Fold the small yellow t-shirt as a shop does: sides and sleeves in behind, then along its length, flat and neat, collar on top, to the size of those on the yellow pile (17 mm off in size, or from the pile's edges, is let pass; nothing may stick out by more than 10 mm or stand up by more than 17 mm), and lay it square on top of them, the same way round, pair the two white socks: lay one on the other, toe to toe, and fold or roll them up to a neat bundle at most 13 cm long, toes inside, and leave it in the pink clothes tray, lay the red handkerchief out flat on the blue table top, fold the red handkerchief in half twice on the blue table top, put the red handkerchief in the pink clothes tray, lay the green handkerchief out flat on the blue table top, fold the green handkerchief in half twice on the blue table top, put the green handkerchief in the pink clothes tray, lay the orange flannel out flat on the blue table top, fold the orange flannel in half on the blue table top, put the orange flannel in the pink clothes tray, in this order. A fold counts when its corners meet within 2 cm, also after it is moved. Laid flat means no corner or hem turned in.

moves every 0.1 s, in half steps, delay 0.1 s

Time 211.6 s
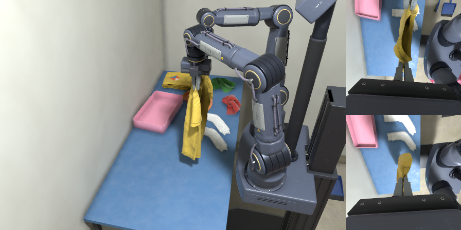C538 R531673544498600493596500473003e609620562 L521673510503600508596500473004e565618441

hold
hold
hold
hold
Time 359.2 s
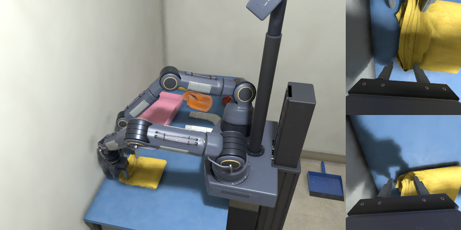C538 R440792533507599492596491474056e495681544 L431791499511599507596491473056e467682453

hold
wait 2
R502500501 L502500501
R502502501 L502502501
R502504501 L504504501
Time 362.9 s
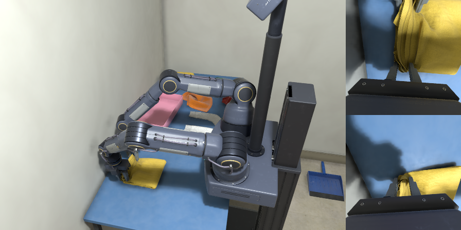C538 R443795531513599489595485474025e494684544 L434795498517598505595485473025e467686454

R508504501499500497496 L506506500501502498496
R509504499 L509504499
R507506498501500498496 L509504499499500497496
R509504499
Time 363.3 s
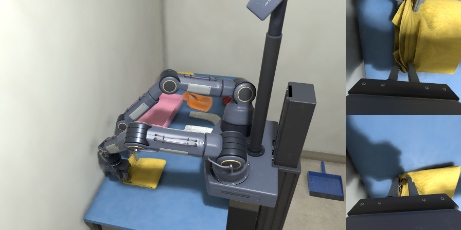C538 R444795531514598489595483474019e494685544 L435795498519598505595483473019e467686454

R509506499499498497491 L507506498499500497490
R509504499499498497491 L509504499499500497490
R509506499499500497494 L509506499499500497494
R507506498499500497494 L507504498498502499494
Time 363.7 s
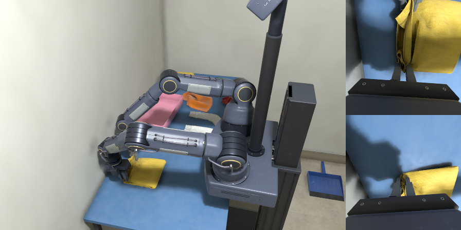C538 R444794531516598489595482474008e494684545 L435794498520598504595482473011e467686454

L507504498500502500494
R506506500500500500500
hold
hold
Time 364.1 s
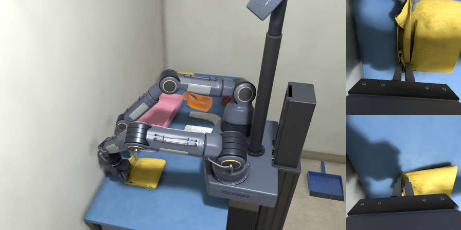C538 R445794531516598489595482474008e494684545 L435794498520598504594482473008e467686454

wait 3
R507496498 L506494500
R509482499 L507480498497498501500
R511464498 L511464498
R513448498501502503500 L513450498499498502500
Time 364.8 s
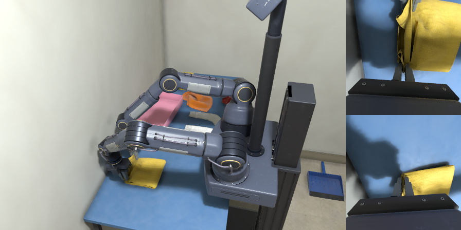C538 R446791531516598488595481474007e495681545 L436791497520598503595482474007e468682453

R516438497501502504500 L516438497501498504500
R518436496501500504500 L518434496503500505500
R523436495503500505500 L523436495503500505500
R525438494502500507500 L525438496500500506500
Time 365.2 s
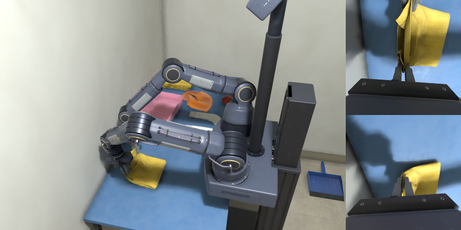C538 R449778530512599490595485473007e499667544 L440778496516599505595486474007e471669449

R527438494502500507500 L527438494500500506500
R527440494502500507500 L527440494502500507500
R528440493502500507500 L528440493504500508500
R530442493503498509500 L530442491503500509500
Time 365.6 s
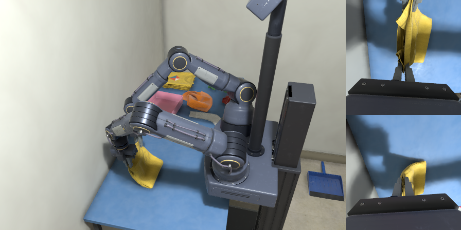C538 R454765528507599491596491473007e507652543 L445765495511599506596491474007e478656445

R534444493502498511500 L534444493502500511500
R537442491502500511500 L534444493502500511500
R534442493502500511500 L534442493502500511500
R532442492504500512500 L532440492502500511500
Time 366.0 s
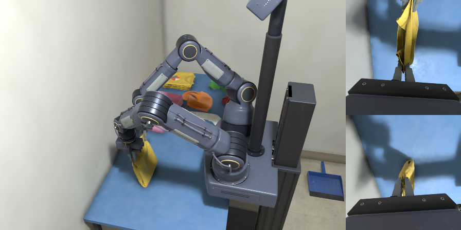C538 R461753527498600493596500474007e518640542 L452753493502600508596500474007e487644441

R528442493504500512500 L528440493504500514500
R525438494506500515500 L525438494503500516500
R522438497505500516500 L522438497503500516500
R518436496504500518500 L520436498505500516500
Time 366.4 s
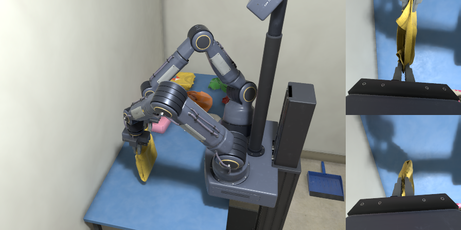C538 R466740525488599496596511474007e531630540 L457740492491599511596511474007e499634437

R516438497505500516500 L516438497505500516500
R514442496504500514500 L514444496503500516500
R511456499502500511500 L509458499502500511500
R506470500503500509500 L506468500501500509500
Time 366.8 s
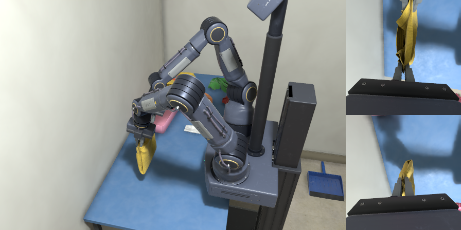C538 R469729524477597499594522474007e542623541 L459729491481597514594522474007e511627432

R502484501 L504482501
R502494501
L500500500502500501500
hold
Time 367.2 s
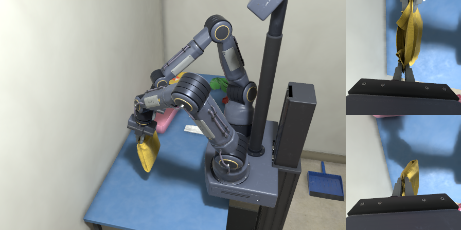C538 R469727524475597500594524474007e544623540 L460727491479597514594524474007e512626432

hold
hold
hold
L502498501
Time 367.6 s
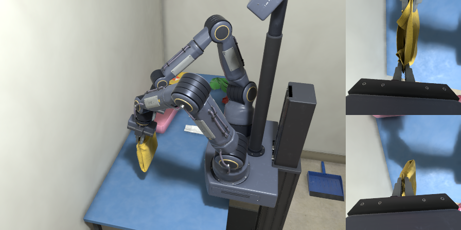C538 R469727524475597500594524474007e544623540 L460727491479597515594524474007e512626432

hold
hold
R502498501499500502500
hold
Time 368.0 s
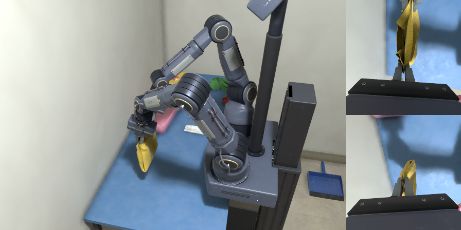C538 R469727524475597500594524474007e544622540 L460727491479597515594524474007e512626432

hold
hold
hold
B502495496
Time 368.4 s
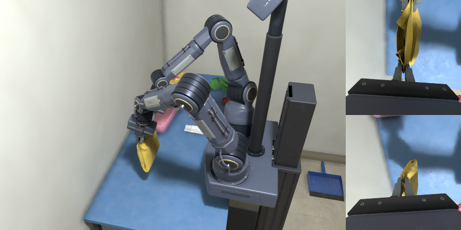C538 R469727524475597500594524474007e545622540 L460727491479597515594524474007e512626432

B505487488
B508476479
B510466470
B512457463
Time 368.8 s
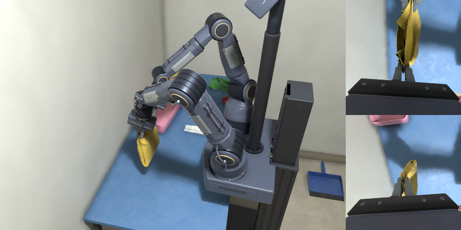C538 R470727540475597501592524469007e547622552 L459727507480597516592524469007e509626445

B514451457
B516445451
B517439446
B518437444
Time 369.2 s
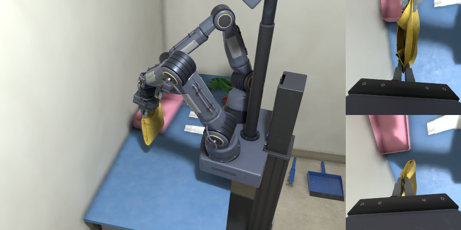C538 R479727579475597504587524456007e556622579 L463727548482597519587524457007e503626479

B519433440
B519432439
B518434442
B518435443
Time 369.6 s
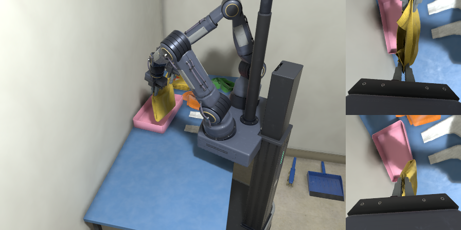C538 R496727624476597509578524442007e572622611 L475727596486597521578524442007e503626521

B517439447
B515446452
L501498496 B514452458
B512461465
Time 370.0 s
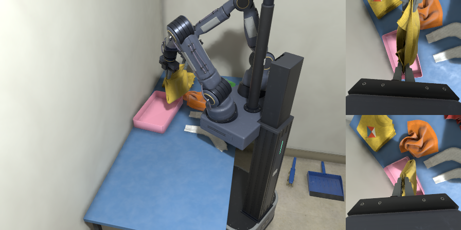C538 R517727659478597512569524431007e590622635 L493727635489597523569524432007e509626557

B509470473
B506479481
B504489490
hold
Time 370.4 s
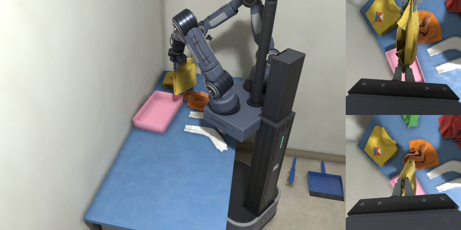C538 R527727673478597513564524427007e599622645 L501727650490597524564524427007e513626571

hold
hold
hold
hold
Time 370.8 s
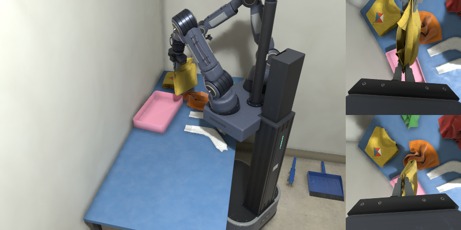C538 R526727672479597514564524427007e599622644 L501727650490597524565524428007e512626571

hold
R501498511502498501500 L502498507501498503500
R499498523503494503500 L502498518501494503500
R495496540503490505500 L504496531503490503500
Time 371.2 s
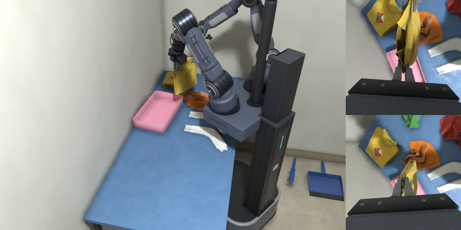C538 R526727675478596514566526429007e598623646 L501727652489596524566525429007e512627572

R493496552504488506500 L506496540504488506500
R492496563504486506500 L505496548506486506500
R491496564506484506500 L504496550506484506500
R487496570506482506500 L503496554506484506500
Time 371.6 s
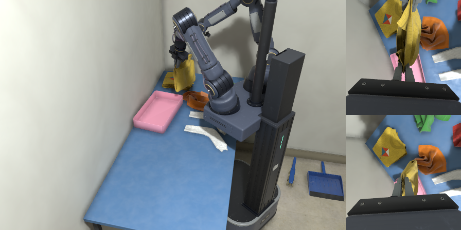C538 R524726688472595514572530437007e599624654 L501726662483595527572530437007e513627580

R486496567506482506500 L503498554506484508500
R486498567506484508500 L501498553506484508500
R486498567504486508500 L501498553504484506500
R486498567504486508500 L500498555504484506500
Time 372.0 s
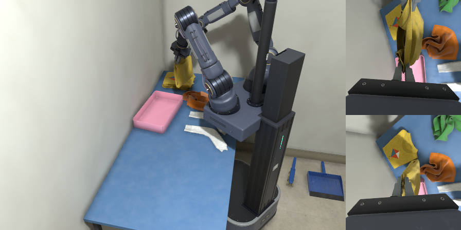C538 R521726702466593514577536447007e599628663 L501726673475593527577536448007e515629591

R484498566504484508500 L500498557504484508500
R485498564504484506500 L498498556504486508500
R483496564504486506500 L496498556504486508500
R477498562506486508500 L495498553504484508500
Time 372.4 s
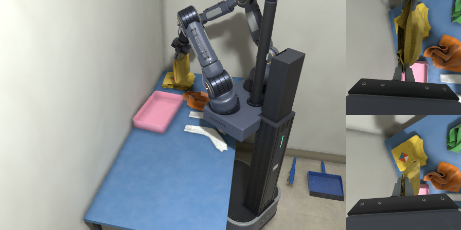C538 R516726719460591512581541459007e598634673 L501726687467591526581542459007e518633602

R474498563505484510500 L495498553506484508500
R474500559503484509500 L493500552506484508500
R472500558505484510500 L489500551505484510500
R468500559504484512500 L487500552504484512500
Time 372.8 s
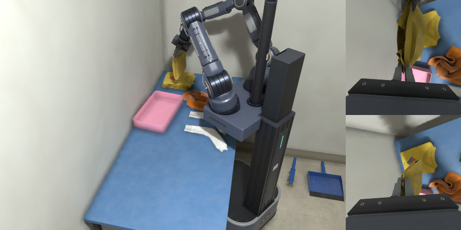C538 R511726730454588510582547468007e597642683 L499726698459588525583547468007e523638613

R466500558504484512500 L483500551504484512500
R467502554504484512500 L481502549504484512500
R468502546505486510500 L484502541502486511500
R473500535504490508500 L487502532503490509500
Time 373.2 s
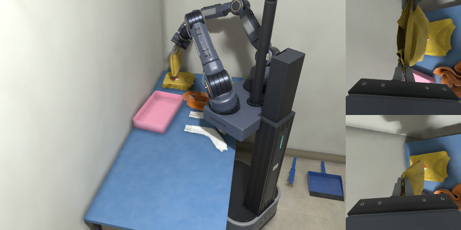C538 R504727742446584506581554479007e595653692 L495727709450584521581554479007e528646624

R482500523502494507500 L490500522503494505500
R490498509503496505500 L493498508503496503500
R497498501 L498498499
R499496497
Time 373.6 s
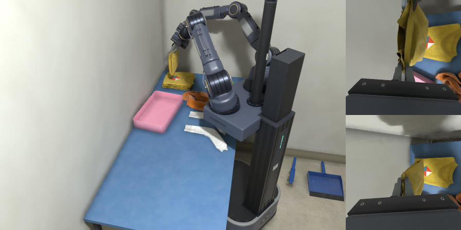C538 R501727746443582505580557482007e593657694 L494727712447582521580557482007e529648627

hold
hold
hold
R499498496 L499498496
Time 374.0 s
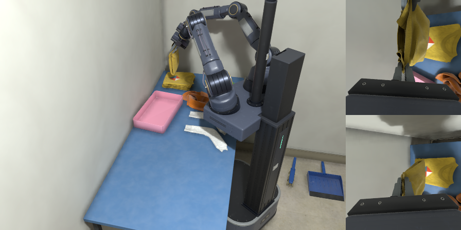C538 R501727746443582505580557482007e593657694 L494727712447582521580557482007e529648627

R500498494 L497498495
hold
hold
hold
hold
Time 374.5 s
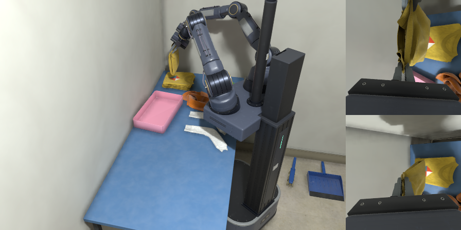C538 R501727746443582505580557482007e593657694 L494727712447582521580557482007e529648627

hold
hold
R494498500 L494500498499498502500
R485500501501498503500 L485502499501498504500
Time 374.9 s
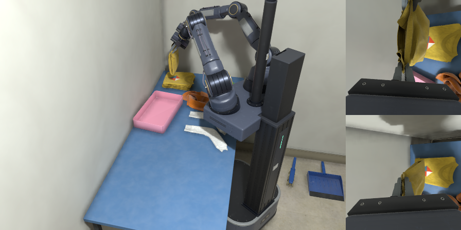C538 R501727746443582505580557482007e593657694 L493727712447582521580557482007e529649627

R474504502502498507500 L474504502503500505500
R469506504501500509500 L469504504502500507500
R465508505501500509500 L465508505501500509500
R463510504503500509500 L463512504503498509500
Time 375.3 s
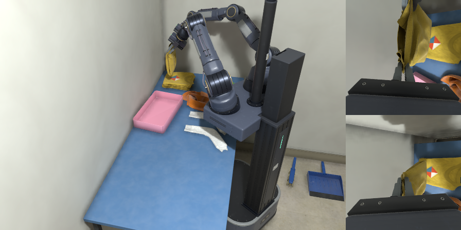C538 R494729747439579505578561483007e589662696 L487729713443579521578561483007e528651629

R461512504503500509500 L460514506503498509500
R463514504504500508500 L463514504502500507500
R462516506502500507500 L463518504502500507500
R460518506 L460518506
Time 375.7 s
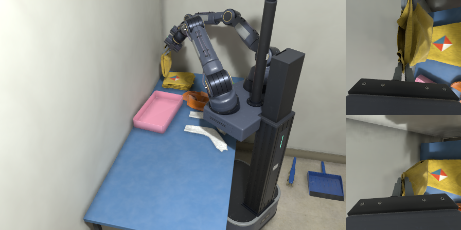C538 R486733749435576507574565484007e584670696 L479732715438576522574565484007e526655631

R465522505501500504500 L465524505503500505500
R473526504503500505500 L472526503503500505500
R487530500503500505500 L489530501
R503534497 L501532496
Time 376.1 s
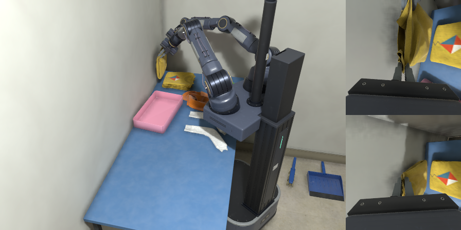C538 R480739750433574507572567484007e579679696 L473739716436574523573567485007e525660633

R517530493 L515530492
R526524492 L526524492
R535518491 L535518491
R537516489 L539518490499500502500
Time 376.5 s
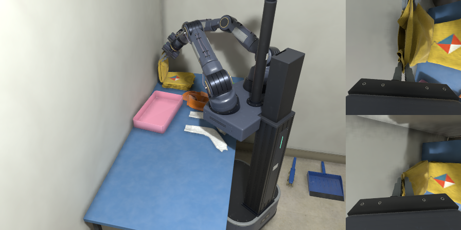C538 R485745749433574507572568485007e584676699 L478744715436574523572567485007e527661635

R539518490 L537518489
R537520489 L537520491
R535520491501500503500 L533522490
R533520490 L535522491e514508509
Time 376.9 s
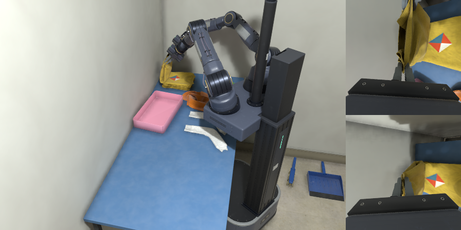C538 R492749747432573508572568485007e591673701 L485749713436573523572568484007e532660636

R535522491 L533522490501500503500e514508509
R533522490 L532520492
R532522492499500502500 L533522490
R532522492 L531522489
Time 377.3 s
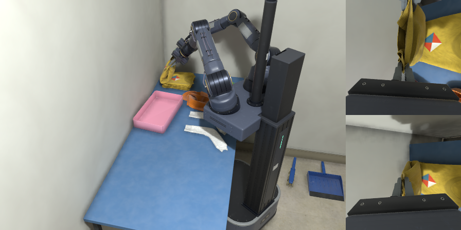C538 R499754746432573508571569485007e597672704 L492754712435573523571569485007e536661638

R530522491501498503500 L530524491501498503500
R526518492501498503500 L526520492
R521514494 L520514492499500502500
R513510494 L513510494
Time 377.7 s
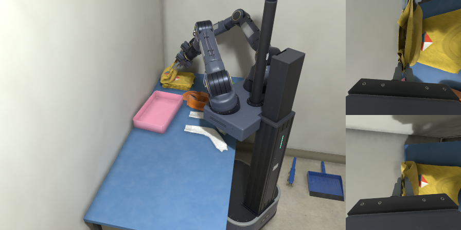C538 R505759745431572507570570485007e602673707 L498758711434572523570569485007e540663639

R508504496 L506504496
L503500497
hold
hold
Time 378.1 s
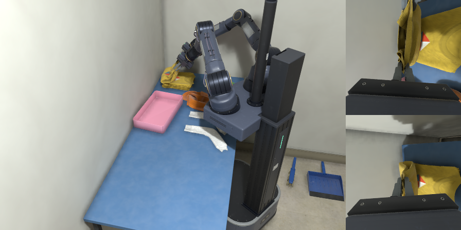C538 R506759745431572507570569485007e603673707 L499759710434572523570569485007e541663640

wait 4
R504500495 L503500497501500503500
R508504494501500503500 L508504494
R516508495 L517508493
R521510494501500503500 L522512492501500503500
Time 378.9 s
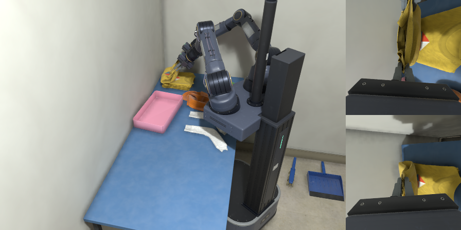C538 R507760744430571507570570485007e605674708 L500760710434571523570570485007e543664640

R523512493501500503500 L523514493
R524516491501500503500 L522516492501500503500
R523518493501500503500 L522516492
R522518491 L524518491501500503500
